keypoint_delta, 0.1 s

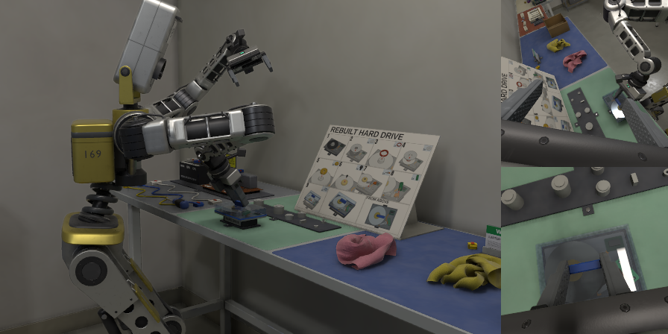R -32 384 1739, 45 82 34, 60 1 -80, 41. L 9 0 1920, 30 53 -79, -91 40 -8, 110. Base. Camera 1259, 0 16 99, 100 0 0

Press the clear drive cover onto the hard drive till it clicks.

R503514502502502494495502503 L502501502500500499501501499 B500500500
